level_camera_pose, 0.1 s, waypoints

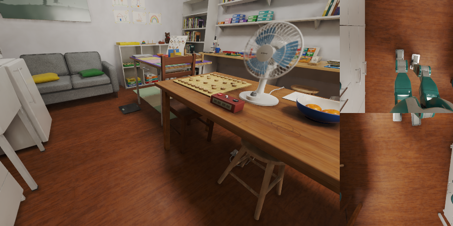R -29 -107 181, 0 100 0, -83 0 -56, 126, tips 0 -75 146, 12 74 147, -12 74 147. L -262 -93 23, 0 100 0, 83 0 56, 126, tips 0 75 145, 12 -74 147, -12 -74 147. Base. Head -34 29. Camera 1059, 0 48 88, 100 0 0
R493473295500600500417500444126t500500500i500500500m500500500 L435477256500600500583500556126t500500500i500500500m500500500 B500500500 E500500

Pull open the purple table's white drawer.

L434477256500600500583500556126 B539500500 E502500
